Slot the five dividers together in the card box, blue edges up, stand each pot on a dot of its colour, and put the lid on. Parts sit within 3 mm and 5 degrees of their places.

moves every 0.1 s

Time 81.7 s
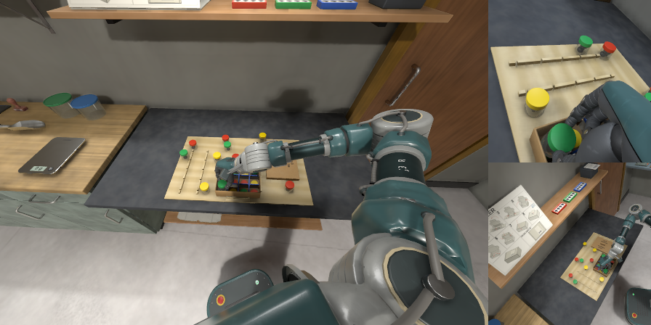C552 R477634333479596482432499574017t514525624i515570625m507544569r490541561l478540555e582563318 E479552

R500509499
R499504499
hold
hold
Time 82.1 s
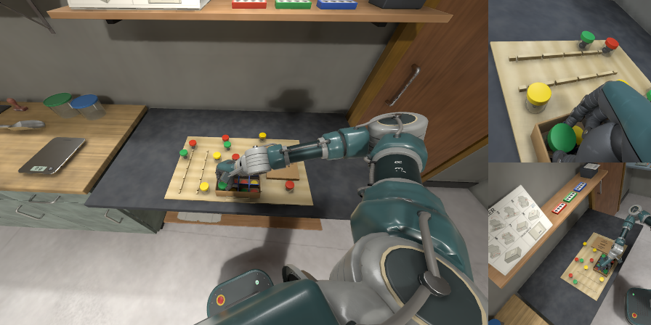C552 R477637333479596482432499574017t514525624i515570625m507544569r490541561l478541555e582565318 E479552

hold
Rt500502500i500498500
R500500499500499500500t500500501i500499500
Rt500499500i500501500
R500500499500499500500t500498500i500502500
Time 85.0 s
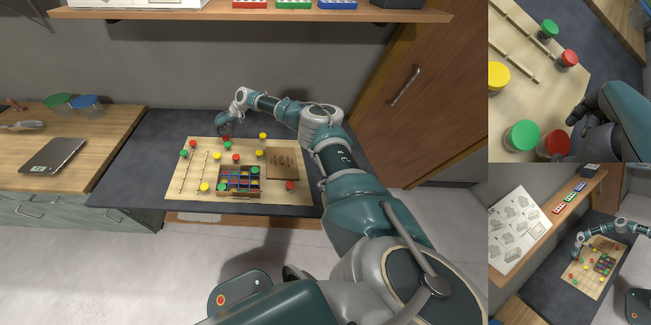C552 R474633400500599510400499505022t515521625i515573626m507543574r490541566l478539559e545568331 E479552

R500499499
hold
hold
hold
R499504499501500500500t500497500i500502500
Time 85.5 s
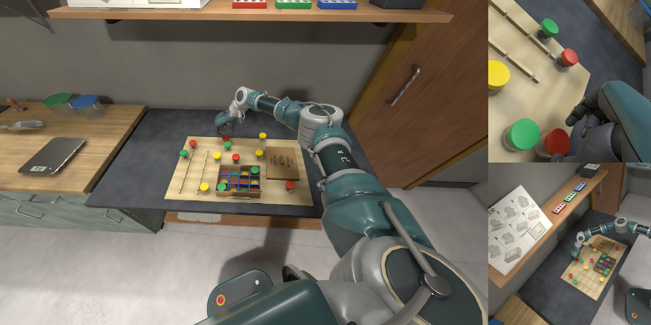C552 R474633400500599511400499505022t515521625i515573626m507543574r490541566l478539559e544568331 E479552

R499508499
R500510499501501500500
R500508499
R500505498
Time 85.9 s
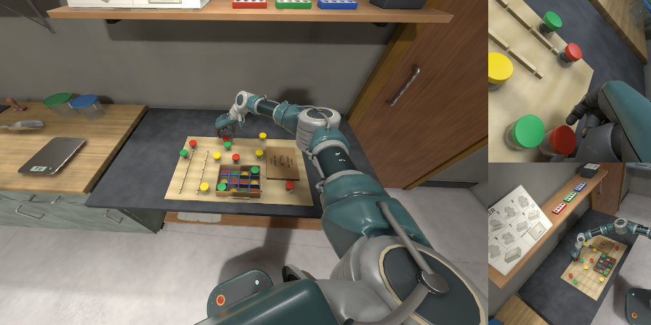C552 R474637400500599512400499506026t515519625i515575626m507543574r490541566l478539559e544570331 E479552

hold
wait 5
R500498498
hold
hold
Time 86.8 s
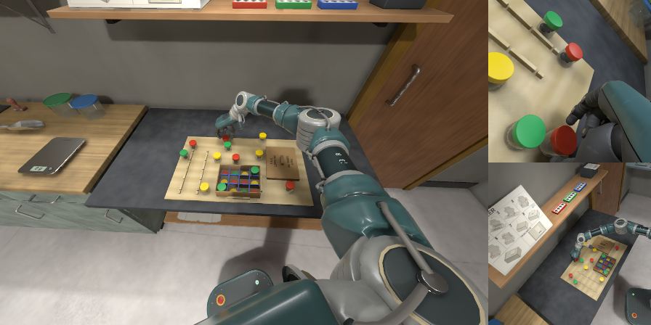C552 R474637400500599512400499506026t515518625i515575626m507543574r490541566l478539559e544570331 E479552

hold
R499500498500499500500t500505500i500496500
R499501498t500507500i500494500
Rt500507500i500494500
R500500499t500507500i500494500
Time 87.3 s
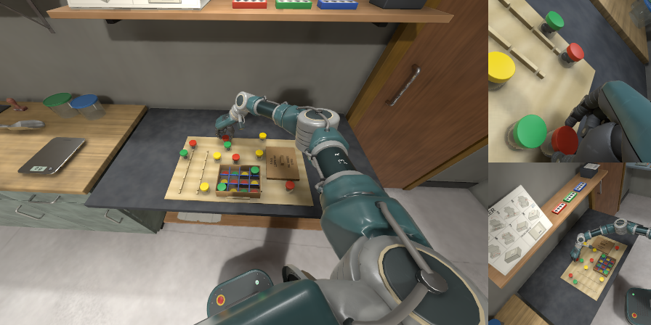C552 R474638400499599512400499505019t515523625i515571626m507543574r490541566l478539559e543571331 E479552

Rt500503499i500497499
R500497498t501505498i501494498m500500498r500500498l501500498
R500486498501498500500m500500497r500500497
R500472498501496500500t500507499i500494499m500500497l501500497
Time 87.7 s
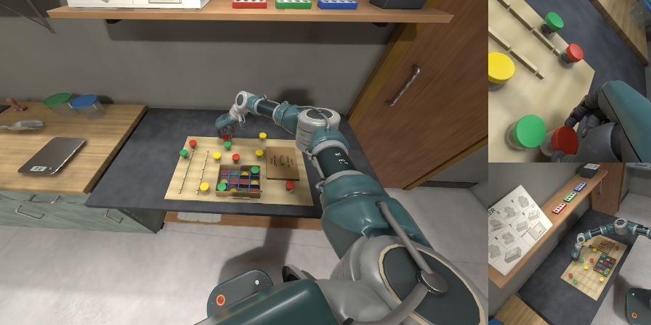C552 R474636400499599512400499504017t515524624i515569625m507544572r490541564l479539558e544570331 E479552

R500460494501494500500m500500497r500500497e508479502
R501457488502491500500e512477502
R502468476503487500500t500506499m500500498l500501499e521483498
R503483464504483500500
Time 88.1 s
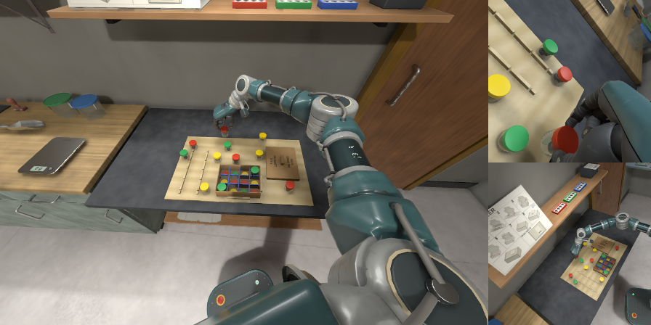C552 R474622397498599515400499494017t515525625i514570625m507544569r491541562l479539556e551561331 E479552

R504495454504481500500
R504498450503481501500
R503501450503481501500e525501492
R503500453503481502500e522500492
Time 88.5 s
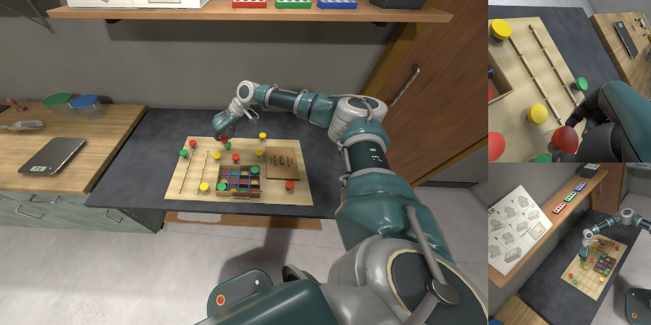C552 R476619377492598520406500465017t515525625i514570625m507544569r491541561l479540555e563560328 E479552

R503500456503481502500
R503502458503481502500
R502504463502483502500
R502507468502486501500
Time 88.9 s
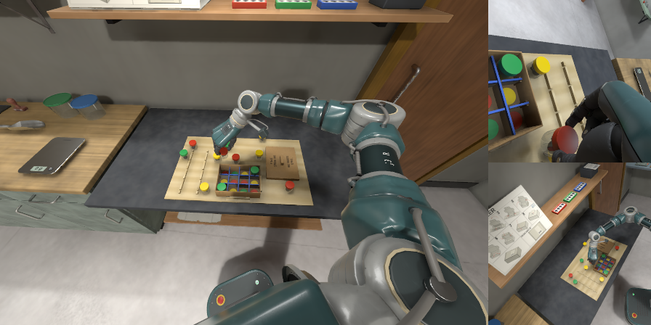C552 R477621360484596522419500442017t515525625i514570625m507544569r491541561l479540555e571562325 E479552

R502511471501490501500
R502514474501493501500e507504496
R501510484
R500503494
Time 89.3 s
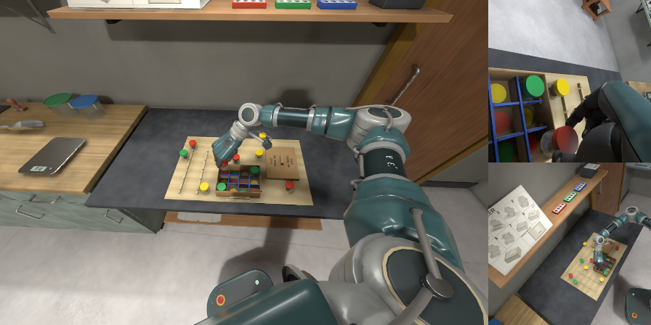C552 R478625350481596522426500433017t515525625i514570625m507544569r491541561l479540555e574563323 E479552

hold
hold
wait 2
R500502499
R500506499499500500500
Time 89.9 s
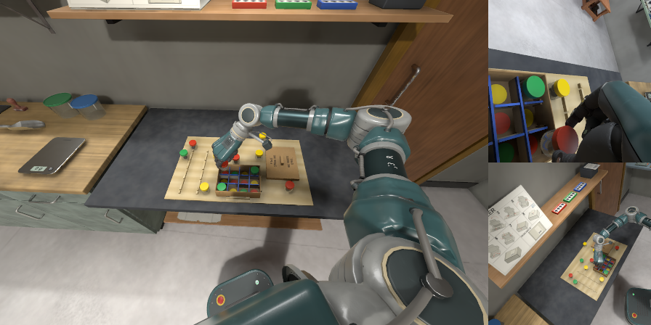C552 R478625350481596521426500433017t515525625i514570625m507544569r491541561l479540555e574564323 E479552

R499513498
R499518498
R499521498
R500519498
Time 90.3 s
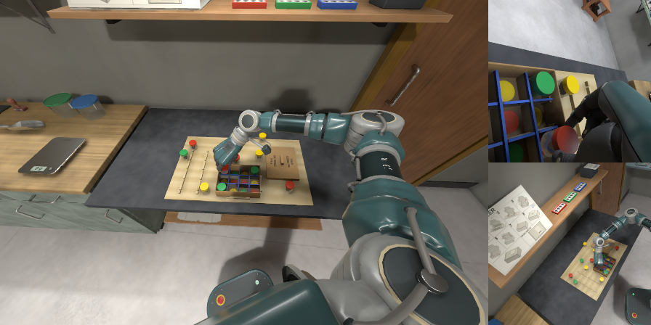C552 R478633350481596520426499433017t515525625i514570625m507544569r491541561l479540555e573567323 E479552

R500514498
R500508498
R499504499
hold
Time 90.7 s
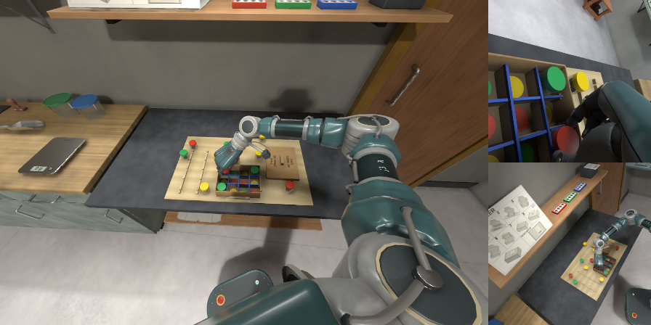C552 R478637350481596520426499433017t514525625i514570625m507544569r491541561l479540555e572569323 E479552

hold
hold
hold
R500500498500499499500t499504499i501495499
Rt500501500i501498500
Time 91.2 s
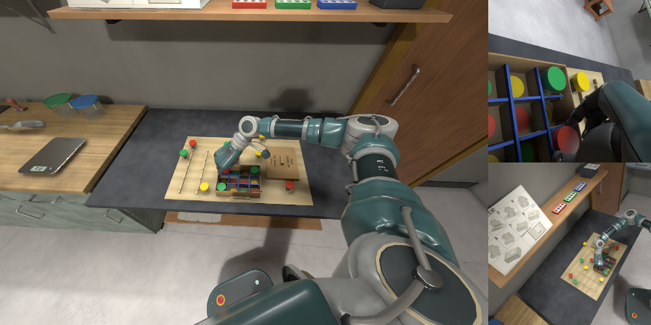C552 R478637350481596520426500433017t514525625i514570625m507544569r491541561l479540555e572569323 E479552

R499500499500499500500t500499500i500501500
Rt501499500i500502500
Rt501498500i500502500
R500499498t501498500i500503500
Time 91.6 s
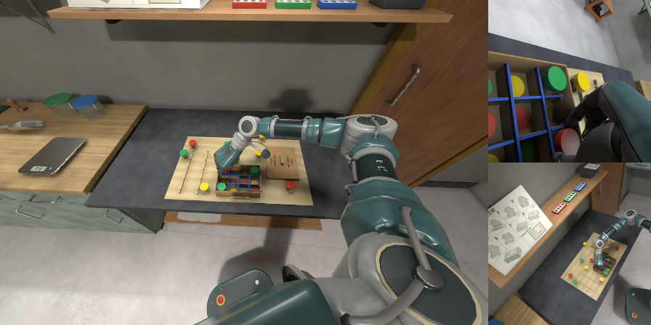C552 R478637350481596520426499432019t514523625i515571626m507544569r491541561l479540555e572569323 E479552

R500498498t500496500m500500501r500500501l500500501
R501495498t500498500i500501500m500500503r500500502l500500502
R501485499m500500504l500499502
R503477498m499500504r500500502l500499502e505487500
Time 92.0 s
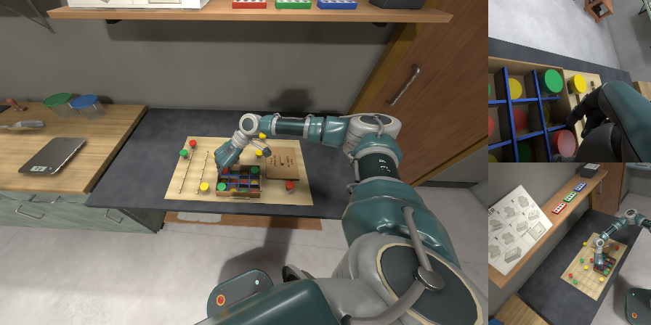C552 R478635350481596520426499432023t514520625i515573626m507543571r491541563l479540557e573568323 E479552

R516477494498500498500t501500500r499500502l500500502
R531483491496500496500l500500502
R543491488494500494500m500500501r500500502
R547496487494500494500
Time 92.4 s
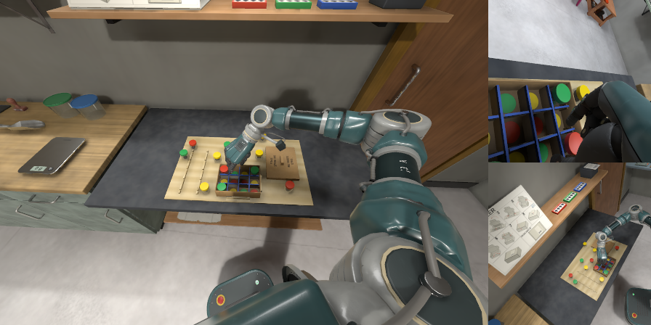C552 R492628346486598514426500432023t515520625i515574626m506543574r490541566l478539559e581563319 E479552

R548500487494501494500
R548500487493501494500
R548500487493500493500e523493481
R548499487494500493500e522493480
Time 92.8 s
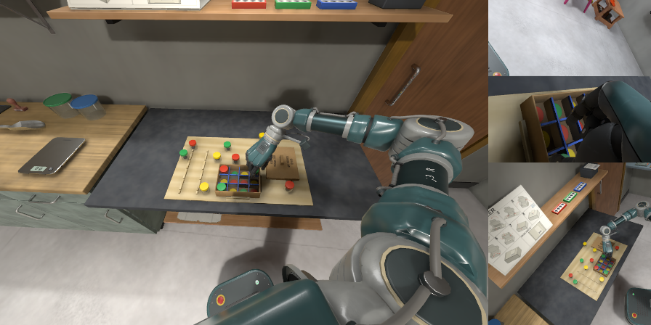C552 R513628341495600506426500433023t515520625i515574626m506543574r490541566l478539560e592561311 E479552

R548499487494500494500e522492479
R548501486493501494500
R546503487493501494500
R543506488494500494500
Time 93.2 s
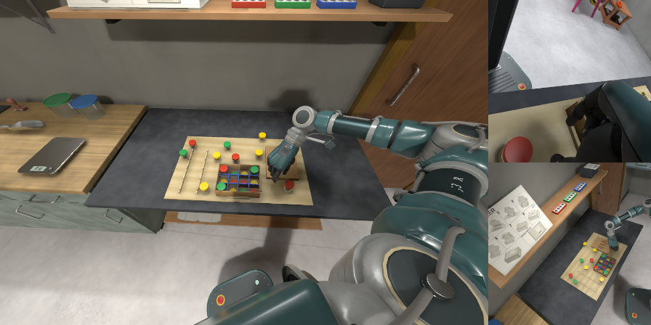C552 R531628336502600497425499434023t515520625i515574626m506543574r490541566l478539560e600558302 E479552

R533511491496500495500
R521515494497500497500
R509511496
R503504498
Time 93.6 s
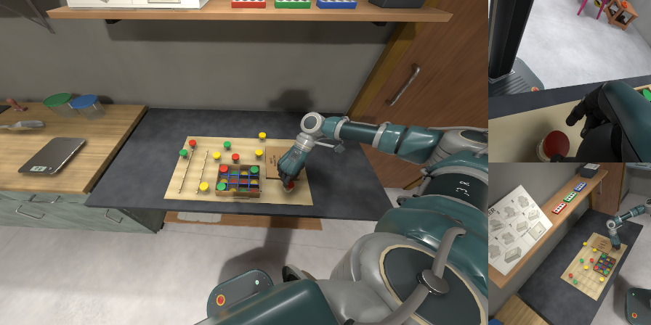C552 R541633334506600493425499434023t515520625i515574626m506543574r490541566l478539560e603559298 E479552

hold
hold
R499504500501500500500t500498500i500502500
R499509502
R499511501
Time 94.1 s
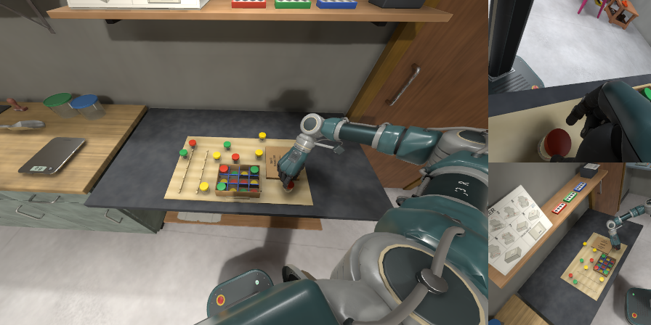C552 R541635334506600493425500434025t515519625i515575626m506543574r490541566l478539560e602559299 E479552

R499509500
R499505499
hold
hold
hold
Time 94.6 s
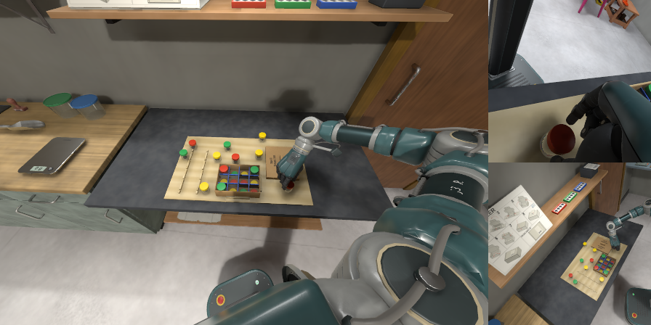C552 R541638335506600493425500434026t515519625i515575626m506543574r490541566l478539560e602560300 E479552

R499500499t500507500i500494500
R500501499
Ri500494500
Rt500506500i500494500
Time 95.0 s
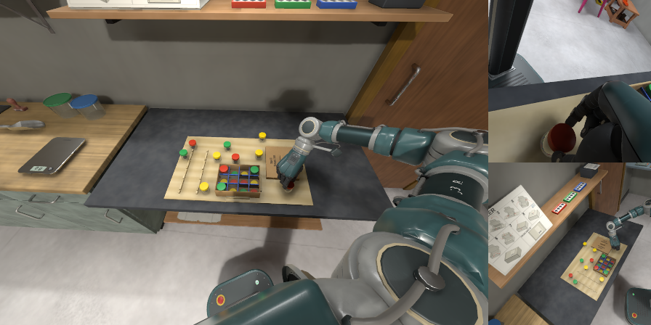C552 R541638335506600493425500434018t515524625i515571626m506543574r490541566l478539560e602560300 E479552

Rt500503499i500496499
Rt501505499i501495499m500500498r500500498l501500498
Rm500500497r500500497
R498498499m500500497l501500497
R494488499t500505499m500500497r500500497
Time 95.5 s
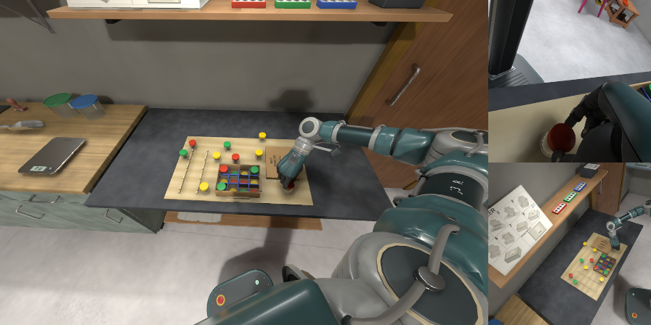C552 R541638335506600493425500434017t515524625i516570626m506543571r490541564l479539557e602560300 E479552

R488477498499500499500
R478469497498500498500m500500498l500501498
R467467497497500497500
R456474497496500496500e479496525
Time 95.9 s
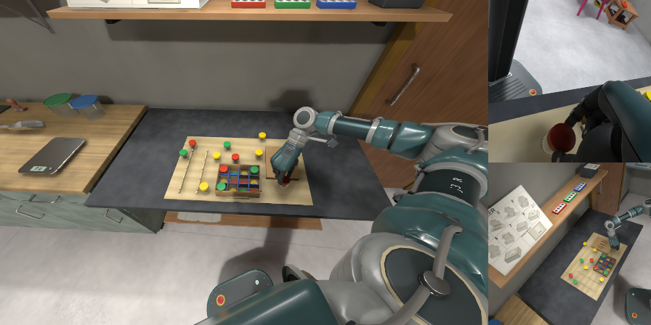C552 R533627334508599491425500434017t515525625i516570626m506543569r491541561l479540555e599559303 E479552

R450485496495500495500
R449495496495500495500
R453501496495500496500
R461504496497500497500
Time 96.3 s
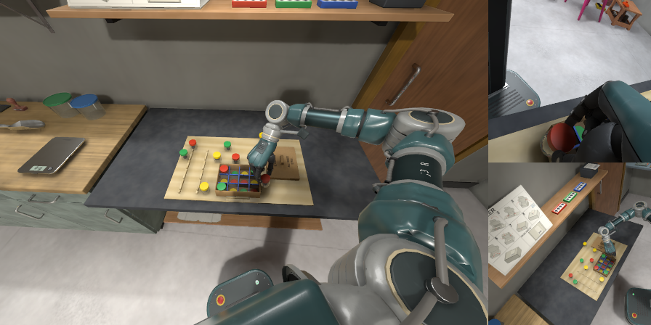C552 R513623332515597483426500433017t515525625i516570626m506543569r491541561l479540555e587559315 E479552

R470505497498501498500
R483503497
hold
hold
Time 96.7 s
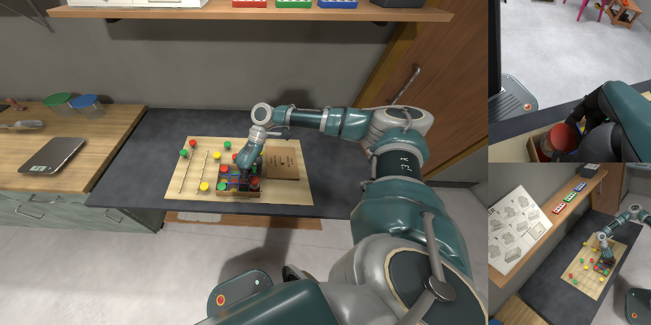C552 R505625331517597481425500434017t515525625i516570626m506543569r491541561l479540555e581561319 E479552

hold
hold
hold
R499500500
hold
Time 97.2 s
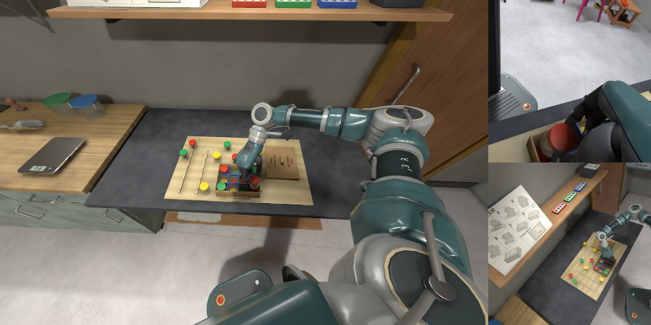C552 R505625332516597481425500434017t515525625i516570626m506543569r491541561l479540555e581561319 E479552

hold
hold
R499503498
R499507497500499500500
R499514497
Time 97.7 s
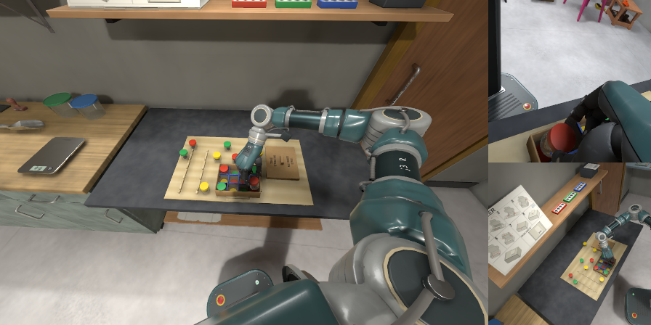C552 R505626332517597481425500434017t515525625i516570626m506543569r491541561l479540555e580562320 E479552

R500519498e497505501
R499521499e495506502
R499519499e495506502
R499515498
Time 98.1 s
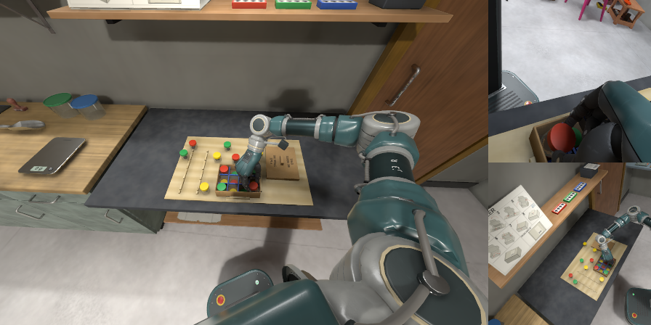C552 R505636331517597481426500433017t515525625i516570626m506543569r491541561l479540555e578565320 E479552

R499508499t502504499i500495499r499501499
R499504499
hold
hold
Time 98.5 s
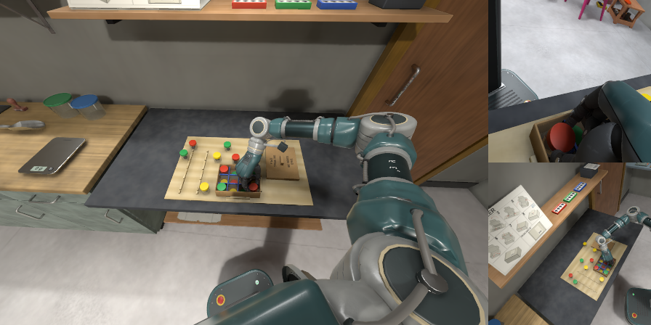C552 R505638332517597481425500433017t517524624i515570626m506543569r490541561l479540555e578566321 E479552

Rt499505499i500496499
Rt499503499i500497499
R500500499500499500500t500501500i500499500
R499500499500498500500t500499500i500501500
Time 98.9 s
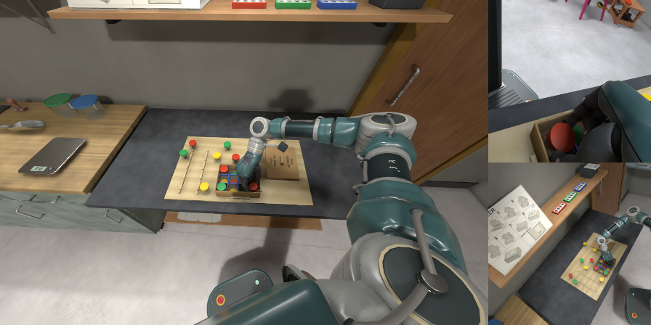C552 R505638332517597481426500433018t516524624i515570625m506543569r490541561l479540555e578566321 E479552

Ri500501500
Rt500498500i500502500
Rt500497500i500502500
Ri500502500
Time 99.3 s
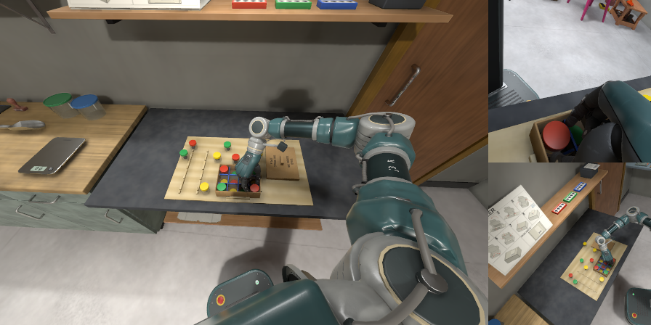C552 R504638332517597482427500432021t516521624i515572625m506543569r490541561l479540555e577566321 E479552

R500498499m500500503r500500502l500500502
R499495500t499500500m500500504r500499503l500499503
R499485500m500500504
R496476499r500500502l500499502
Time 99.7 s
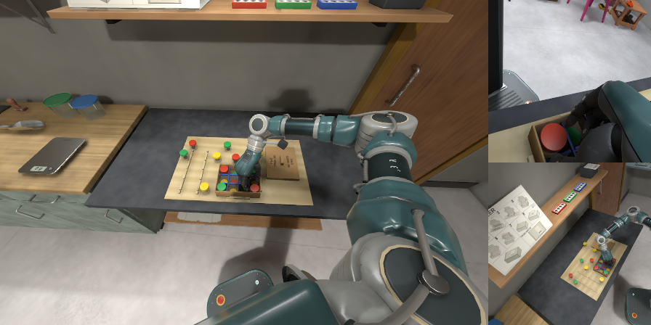C552 R504635332517597482427500432023t516521624i515574625m506543572r490540563l478539557e578565321 E479552

R481476499502499502500r500500502l500500502
R464483498504498505500m500500501r500500502e482495511
R451491498506496506500l501500501
R447496498507496506500
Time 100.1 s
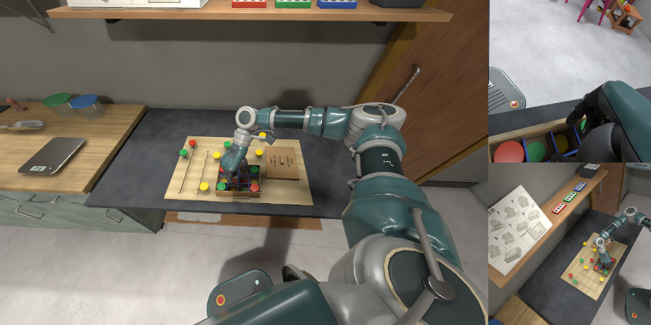C552 R489627332511599488430500429022t515521624i515574625m506543574r490540566l479539559e571563324 E479552

R447499498507496507500
R448499498506497507500e466503512
R449501498506497507500
R452505498506497507500
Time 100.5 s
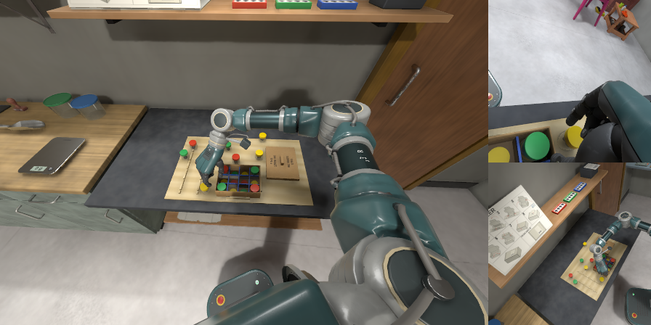C552 R467628332502600497433499426022t515521624i515574625m506543574r490540566l479539559e557565330 E479552

R463512498505498505500
R475515498503499503500
R488511498
R496504499
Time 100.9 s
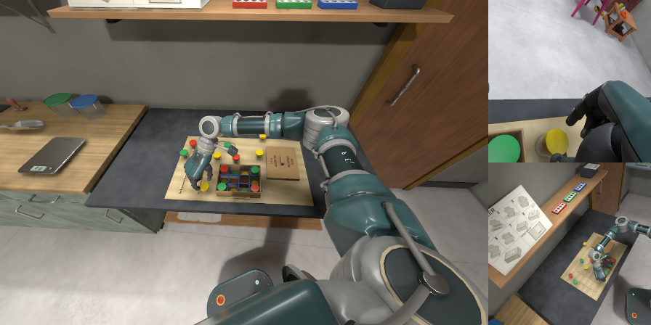C552 R458633332499600500434500425022t515521624i515574625m506543574r490540566l479539559e549569331 E479552

hold
hold
hold
hold
R500505498t500497500i500502500
